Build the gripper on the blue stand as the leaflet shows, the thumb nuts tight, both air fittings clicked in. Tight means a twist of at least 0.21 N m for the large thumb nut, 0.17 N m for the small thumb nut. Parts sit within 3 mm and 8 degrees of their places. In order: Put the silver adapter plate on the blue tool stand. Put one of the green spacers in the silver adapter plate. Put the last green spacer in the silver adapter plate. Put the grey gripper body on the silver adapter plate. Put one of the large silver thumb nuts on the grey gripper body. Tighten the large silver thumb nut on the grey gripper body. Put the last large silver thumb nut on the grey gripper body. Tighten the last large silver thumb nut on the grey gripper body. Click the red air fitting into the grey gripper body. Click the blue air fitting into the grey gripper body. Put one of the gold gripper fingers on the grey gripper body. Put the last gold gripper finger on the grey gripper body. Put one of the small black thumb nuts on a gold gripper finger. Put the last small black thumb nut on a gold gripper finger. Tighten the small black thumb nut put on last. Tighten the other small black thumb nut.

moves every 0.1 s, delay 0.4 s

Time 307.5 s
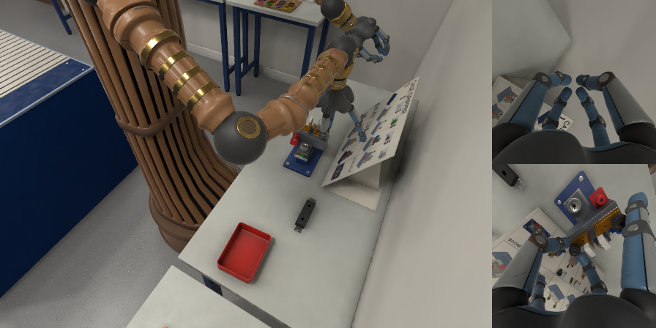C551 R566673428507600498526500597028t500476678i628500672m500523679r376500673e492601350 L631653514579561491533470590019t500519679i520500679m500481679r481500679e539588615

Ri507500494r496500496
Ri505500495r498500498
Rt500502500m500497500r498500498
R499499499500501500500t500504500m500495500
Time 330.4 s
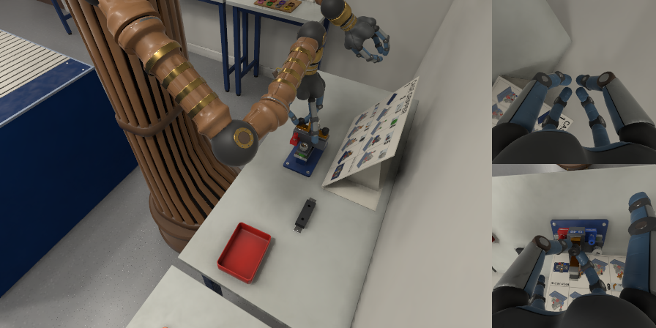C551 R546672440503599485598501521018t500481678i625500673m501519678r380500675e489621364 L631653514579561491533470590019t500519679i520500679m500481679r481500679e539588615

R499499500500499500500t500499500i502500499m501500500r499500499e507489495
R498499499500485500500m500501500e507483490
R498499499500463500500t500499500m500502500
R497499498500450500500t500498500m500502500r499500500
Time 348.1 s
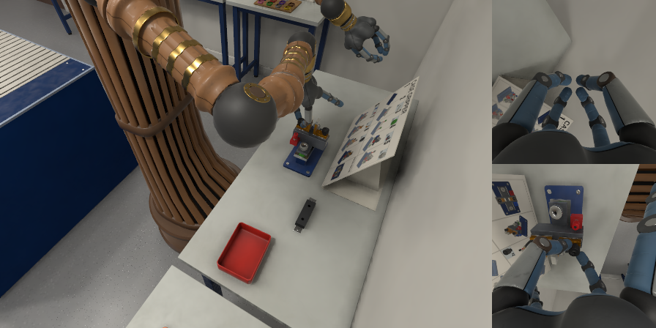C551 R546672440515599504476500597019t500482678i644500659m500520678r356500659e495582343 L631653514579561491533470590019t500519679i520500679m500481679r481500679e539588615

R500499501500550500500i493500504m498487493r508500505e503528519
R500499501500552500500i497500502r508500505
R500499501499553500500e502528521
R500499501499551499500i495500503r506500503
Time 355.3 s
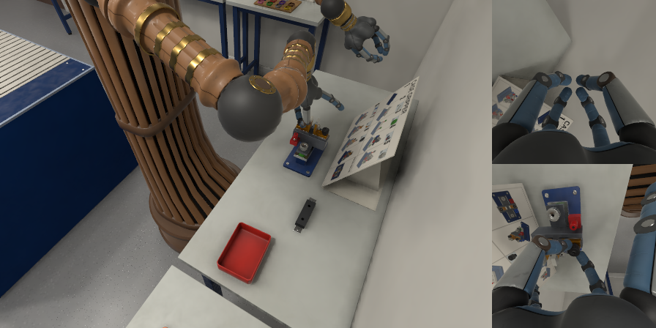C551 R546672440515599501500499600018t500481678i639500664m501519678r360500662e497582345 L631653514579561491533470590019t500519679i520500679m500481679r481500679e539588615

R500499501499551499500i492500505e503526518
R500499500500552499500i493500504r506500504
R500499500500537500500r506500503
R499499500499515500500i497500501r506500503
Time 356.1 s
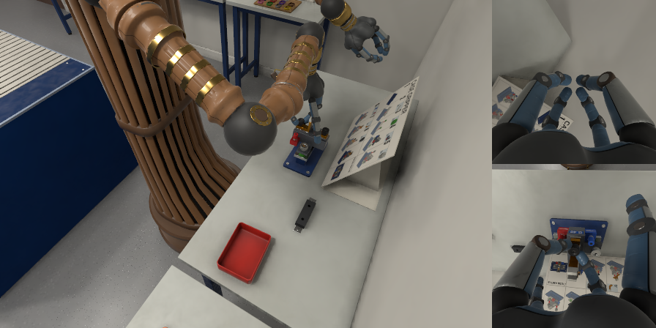C551 R546672440503599485598501521018t500481678i621500675m501518678r377500673e498603357 L631653514579561491533470590019t500519679i520500679m500481679r481500679e539588615

R498499499501498500500t500499500i502500499m500501500r498500499
R498499499501483500500t500499500e502488494
R498499499500462500500t500498500m500501500
R497499499500450499500t500498500m500502500e503471485
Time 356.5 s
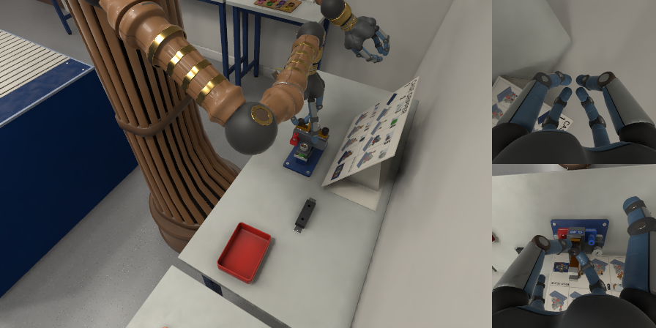C551 R546672440503599484598500521019t500481678i617500676m501519678r381500675e498603357 L631653514579561491533470590019t500519679i520500679m500481679r481500679e539588615

R497499499500448499500t500498500i502500499m500503500r498500499
R498499498500450500500
R498499498501451501500i513500492m500502500r487500493e497472484
R498499498501452500500i516500490r486500491
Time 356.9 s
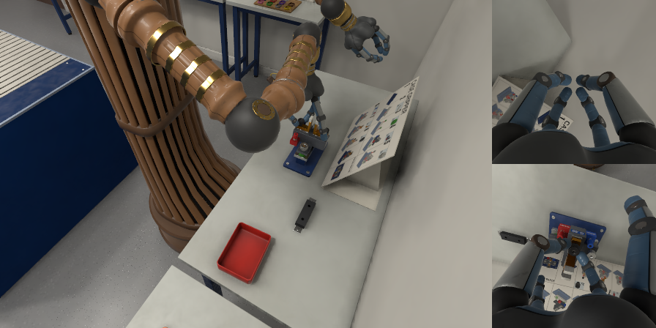C551 R546672440510599488577500564023t500478679i620500675m501521679r380500674e499594353 L631653514579561491533470590019t500519679i520500679m500481679r481500679e539588615

R498499497501454500500t500499500i516500489r485500491
R498499498500458500500i512500491r488500492e498477490
R499499499500474500500i509500493r491500494
Rm499501500r494500495
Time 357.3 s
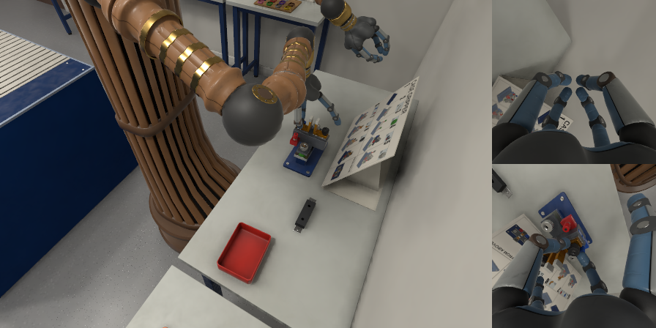C551 R546672440516599498512500599027t500477679i630500669m501523679r370500669e498582346 L631653514579561491533470590019t500519679i520500679m500481679r481500679e539588615

Ri504500497r496500497
Ri503500498
Rt500502500m500498500
Rt500505500m500495500
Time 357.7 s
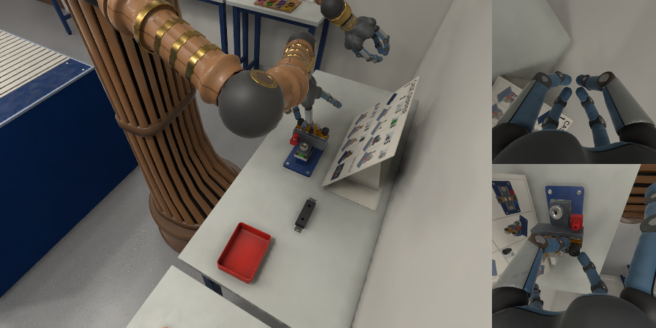C551 R546672439515599504472501596028t500476679i643500660m500524679r356500660e497576343 L631653514579561491533470590019t500519679i520500679m500481679r481500679e539588615

hold
R499499499501501500500t500505500m500495500
Rt500501500m500498499
R498499500500502500500t500503498i498500501m500493496r502500502
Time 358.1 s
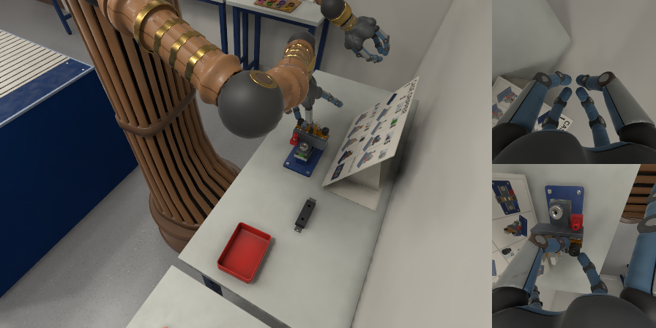C551 R546672439515599504472500596027t500477679i646500657m500524679r355500658e497576343 L631653514579561491533470590019t500519679i520500679m500481679r481500679e539588615

R498499500500505500500t500507496i495500505m500487493r507500506
R499500500500520500500t500509495i492500506m500485492
R499499500500537500500t500509495i492500506r508500506
R498499501499545500500t500509495i492500506r508500506e505523513
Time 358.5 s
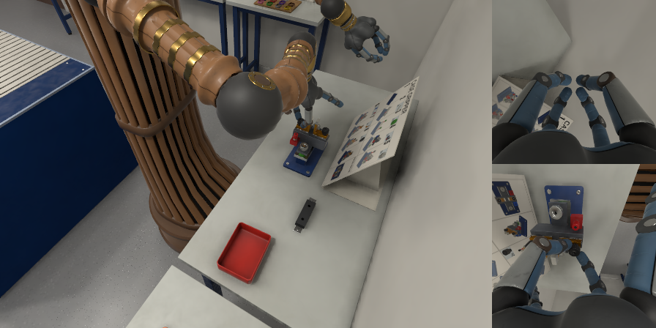C551 R546672439515599504474500597021t500481679i645500658m500521679r354500658e497576343 L631653514579561491533470590019t500519679i520500679m500481679r481500679e539588615

R499499501499548500500i492500506r508500506
R499499501499549500500i492500505r508500505
R499499501500550500500i492500505r508500505e503526517
R500499501499550499500i492500505m498486492r508500505
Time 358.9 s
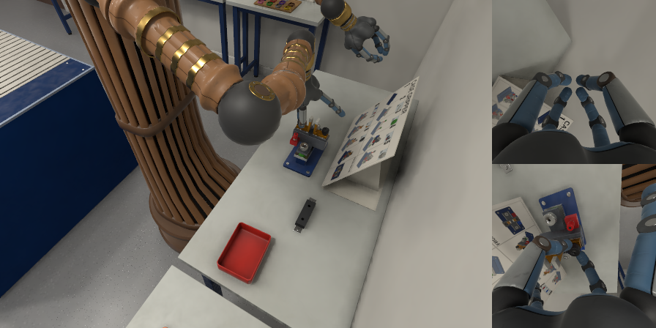C551 R546672440515599498521499598018t500482678i636500665m501519678r364500665e497584346 L631653514579561491533470590019t500519679i520500679m500481679r481500679e539588615

R500499501499551499500i492500505r508500505
R499499500500542500500i491500505e500522515
R499499500500522500500
hold
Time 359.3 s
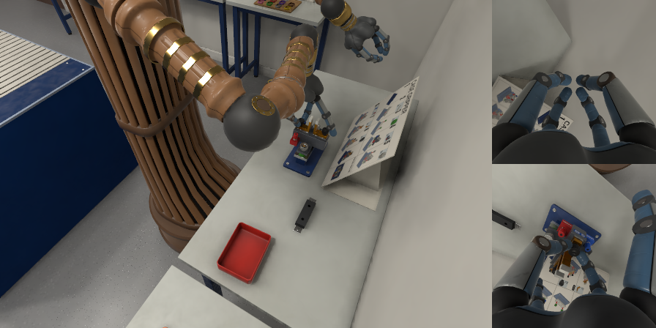C551 R546672440509599488582500557018t500481678i627500671m501519678r373500672e498596353 L631653514579561491533470590019t500519679i520500679m500481679r481500679e539588615

Ri497500501m498487493
hold
Rt500505497i499500500m499493496
Rt500501500i502500499m500499500
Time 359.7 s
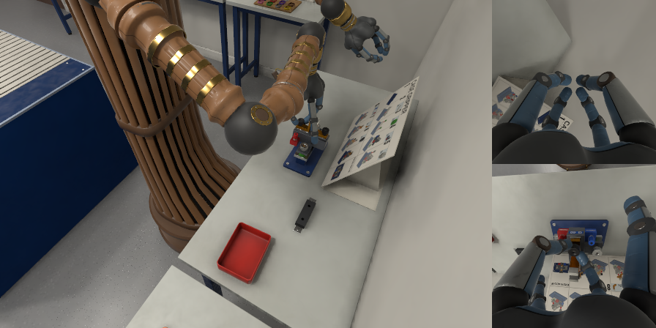C551 R546672440503599485598500521018t500481678i619500676m500519678r379500675e498602357 L631653514579561491533470590019t500519679i520500679m500481679r481500679e539588615

R499499499500489500500t500499500m500501500
R498499499500468500500t500499500m500501500
R497499499500453499500t500498499m500502499e502473485
R497499498500448499500t500498499m500502499
R498499498500449500500m501502500
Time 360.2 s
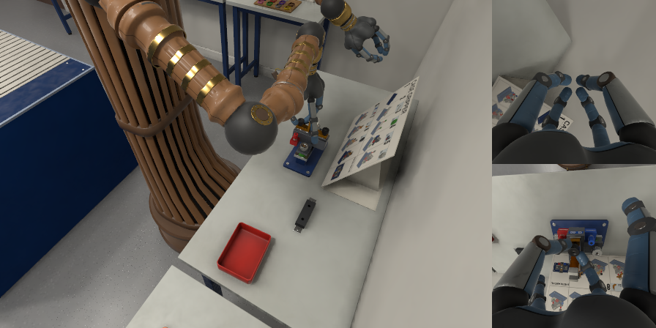C551 R546672440504599485596500528021t500480679i618500676m500520679r379500675e498601356 L631653514579561491533470590019t500519679i520500679m500481679r481500679e539588615

R498499498501450501500i504500498r497500498e498472484
R498499498501451500500i508500496r493500496
R498499498501453500500t500499501i517500490r486500491
R498499498500456500500i519500488m499501501r485500490e499475491
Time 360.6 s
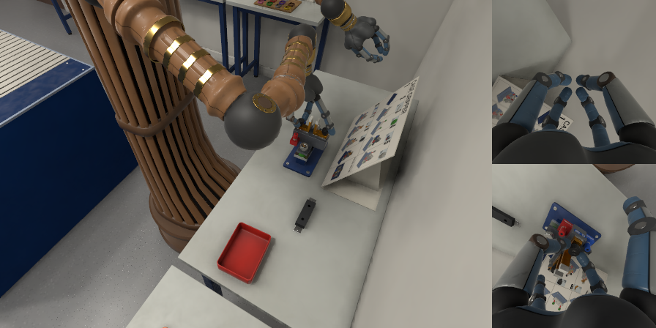C551 R546672440514599491552500585025t500478678i618500676m500522678r379500675e498590350 L631653514579561491533470590019t500519679i520500679m500481679r481500679e539588615

R499499499500469500500i516500489r486500490
R499499499501487500500i511500491r488500491
Ri507500494r492500493
Rr495500496
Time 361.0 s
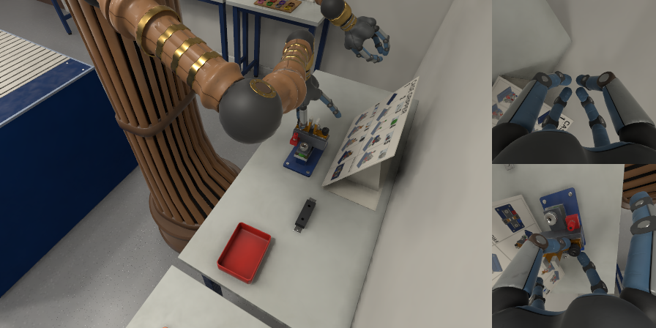C551 R546672439516599502483501599027t500476679i633500667m501523678r367500668e497578344 L631653514579561491533470590019t500519679i520500679m500481679r481500679e539588615

Rt500501500m500498500
R498500500500501500500t500505500i501500499m500494500
Rt500505500r497500497
R498499500500501500500t500505500m500494500
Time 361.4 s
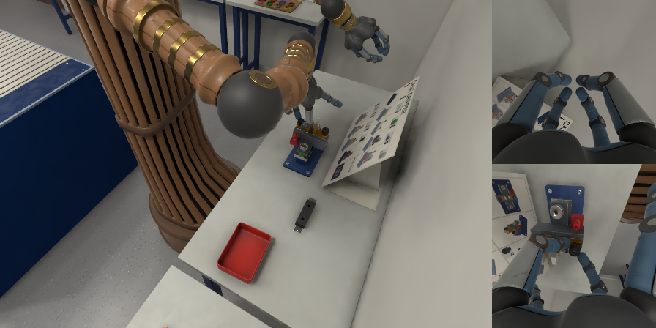C551 R546672439515599505472500596028t500476679i645500658m500524679r358500661e497576343 L631653514579561491533470590019t500519679i520500679m500481679r481500679e539588615

Rt500501499m500496498
R499500499500501500500t500505496i496500503m500491494r499500499
R499500499500502500500t500509494i492500506m500486491r503500503
R499499500500515500500t500510494i492500506m500485491r507500506
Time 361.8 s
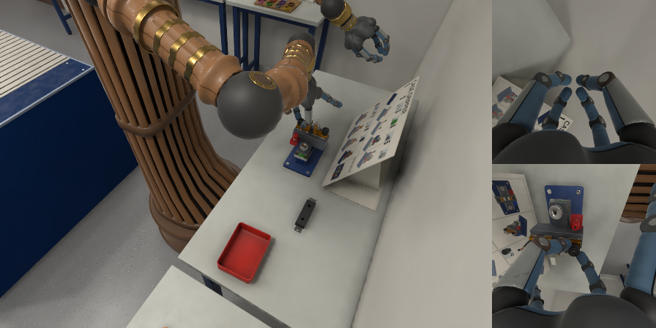C551 R546672440515599504473500596021t500480680i646500658m500520680r357500660e497576343 L631653514579561491533470590019t500519679i520500679m500481679r481500679e539588615

R499498500500533500500t500509495i492500506r508500506
R498499501500544500500i492500506r508500506e504522512
R498499501499548500500i492500505r507500505
R499499501499548500500i492500505r507500504
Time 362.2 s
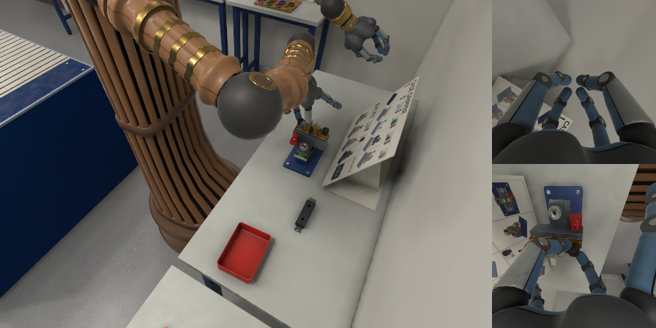C551 R546672440515599503482500598018t500481678i639500663m500519679r361500663e497578344 L631653514579561491533470590019t500519679i520500679m500481679r481500679e539588615

R499499501499549500500i492500505r504500503e503527516
R499498501499550499500i493500504r504500502
R500499501499552499500i493500504m498486493r504500502e502527518
R500499500500548500500i493500504r501500500
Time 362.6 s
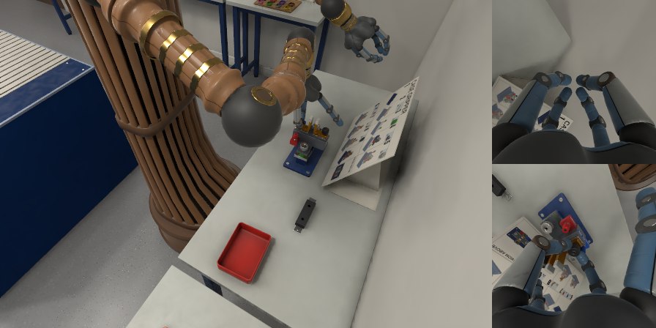C551 R546673440513599493550500587018t500481678i630500669m501519678r370500670e498589349 L631653514579561491533470590019t500519679i520500679m500481679r481500679e539588615

R499498500500528500500
Ri494500503r492500495
hold
R499499500500500500500
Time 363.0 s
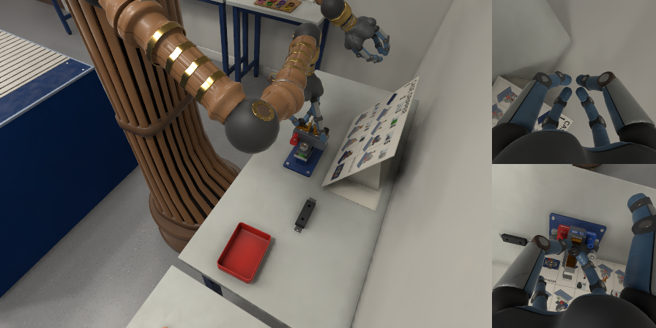C551 R546672440504599486596500529018t500481678i622500674m501519679r379500676e498601356 L631653514579561491533470590019t500519679i520500679m500481679r481500679e539588615

hold
hold
Rt500506497m499490495r497500498
R498499499500495499500t500502499m500497499r499500499
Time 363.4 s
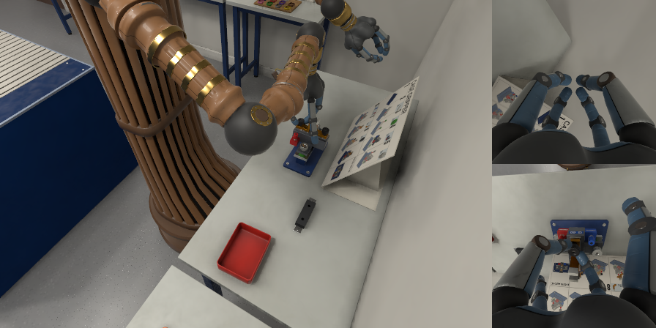C551 R546673440503599485598500521018t500481678i616500676m500518679r376500674e498602357 L631653514579561491533470590019t500519679i520500679m500481679r481500679e539588615

R498498499500476499500t500499500m500501500r499500500e503485493
R497499499500457500500t500499500m500501500
R497499498500449500500t500498499m501502499e502471485
R498499498500449500500t500498499m501502499r499500499
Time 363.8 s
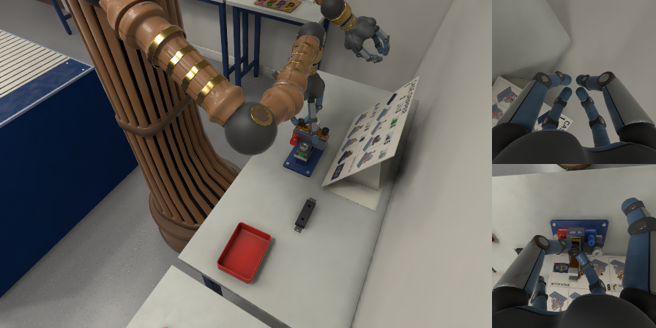C551 R546673440504599485597500524019t500480678i616500677m500519679r377500675e498602357 L631653514579561491533470590019t500519679i520500679m500481679r481500679e539588615

R498499498500450500500t500497500i504500498m501504500r498500499e499471484
R497499498501451500500t500499500m500503500r499500500
R498499498501453500500i510500495r494500496
R499499498501454500500t500500501i517500490r489500492e497474488
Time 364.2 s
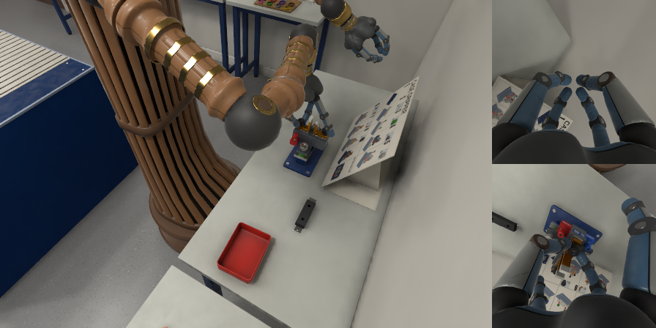C551 R546672440513599490558500581024t500478678i616500677m500521678r376500674e498590350 L631653514579561491533470590019t500519679i520500679m500481679r481500679e539588615

R498499499501462500500i520500488
R499499499500480500500t500499501i517500488r488500491
R499499499i511500492r489500491
Ri506500495
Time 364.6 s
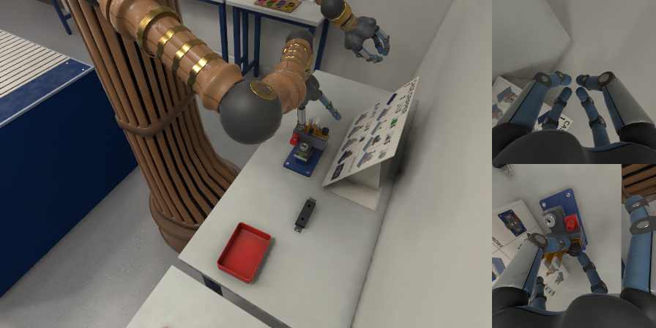C551 R546672440516599502489500599028t500477678i626500672m500524678r370500670e497579344 L631653514579561491533470590019t500519679i520500679m500481679r481500679e539588615

Ri504500497
Rt500505500m500496500r498500498
Ri502500498r499500499
R498499500500501500500t500505500m500496500
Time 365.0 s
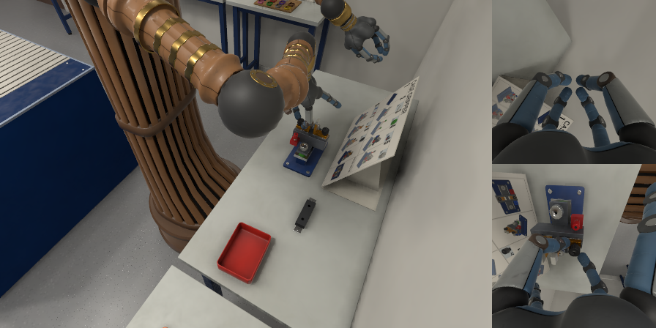C551 R546672439515599504472500596029t500476679i645500659m500524678r356500660e497576343 L631653514579561491533470590019t500519679i520500679m500481679r481500679e539588615

Rt500505500m500495500
R498500500500501500500t500503498i501500499m500496498
R499500500500502500500t500507496i499500501m500491495r506500505
R499500500500509500500t500510493i495500504m500486491r508500506
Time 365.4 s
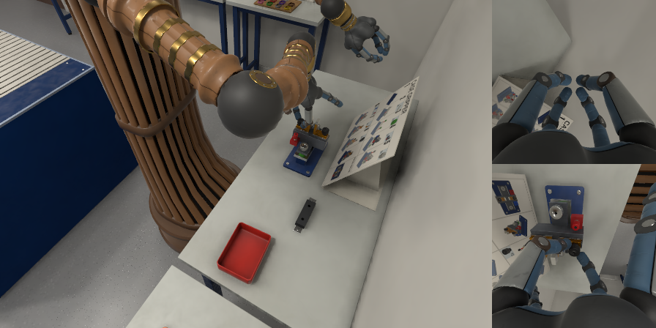C551 R546672439515599504473500596022t500480679i644500659m500521679r355500658e497576343 L631653514579561491533470590019t500519679i520500679m500481679r481500679e539588615

R498499500500526500500i492500507r508500506
R498499501500540500500t500510495i491500507m499487493r508500506e502522509
R498499501500546500500i492500506r508500506
R499498501500548500500i492500505r508500505e504525515
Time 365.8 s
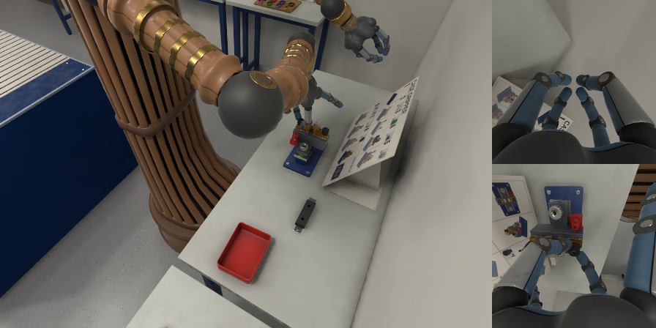C551 R546672440515599503479500598018t500481679i642500662m501519678r359500662e497577344 L631653514579561491533470590019t500519679i520500679m500481679r481500679e539588615

R499499501500549500500r508500505
R500499501499550500500i495500503r508500505
R500499501499551500500i493500504r508500505e503527519
R500499501499551499500i493500504r509500505
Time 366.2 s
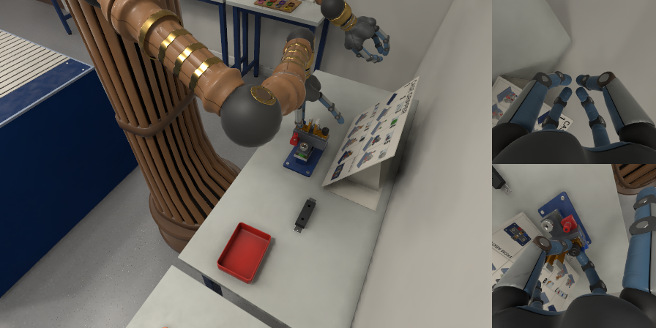C551 R546672440513599494543500590018t500482679i631500669m501519678r369500668e498588348 L631653514579561491533470590019t500519679i520500679m500481679r481500679e539588615

R500499500499537499500
R499499500500516500500i497500502r506500503
hold
hold
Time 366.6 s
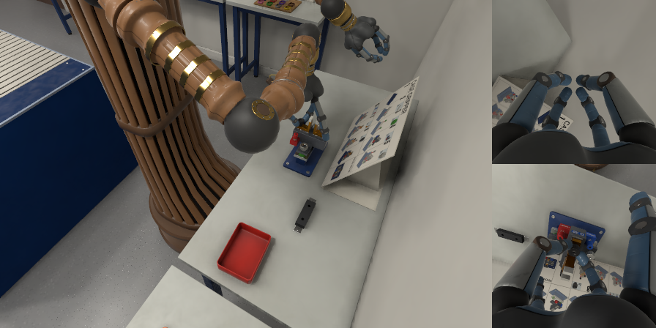C551 R546672440505599486594500534018t500482679i623500674m501519678r378500674e498600355 L631653514579561491533470590019t500519679i520500679m500481679r481500679e539588615

Rt500507497m499491496r501500500
R499499500500495499500t500502499m500498499r499500500
R498499500500476499500t500499500i501500499m500501500r498500499e504483493
R498499499500457500500t500499500m500502500
R498499498500449500500t500498500m501502500
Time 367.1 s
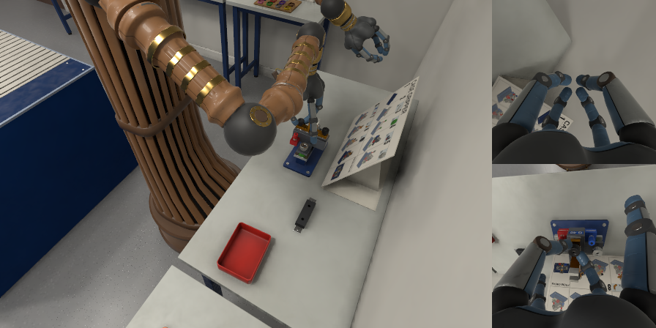C551 R546672440503599485598500521018t500482679i621500676m501519678r384500677e497603357 L631653514579561491533470590019t500519679i520500679m500481679r481500679e539588615

R498499498500448500500t500498499m501503499e500471483
R498499498500449500500t500498499m500502500
R498499498501451500500t500497499i504500498m500501500r495500498e497472484
R497499498501453500500t500498500i514500491r484500491
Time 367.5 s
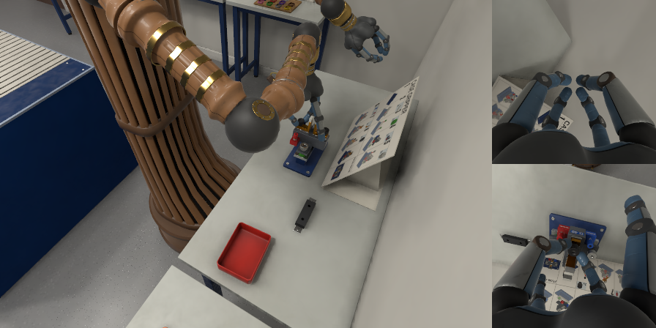C551 R546672440508599487585500553022t500480679i621500675m500521678r382500676e498597354 L631653514579561491533470590019t500519679i520500679m500481679r481500679e539588615

R498499498501455500500i516500490m500501500r483500490
R499499499501462500500i515500490m499501501r484500490e498480492
R499499498500480500500i512500491r487500490
Rr490500492
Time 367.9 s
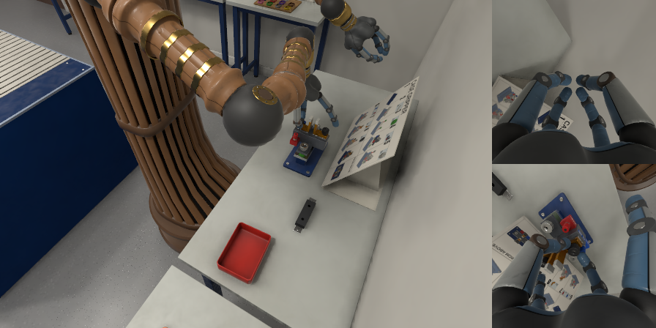C551 R546672440516599497515500599027t500476678i623500674m501523678r379500675e498581346 L631653514579561491533470590019t500519679i520500679m500481679r481500679e539588615

R498499500501500500500i505500496r493500494
Ri504500496
hold
Rt500504500m500495500r499500499
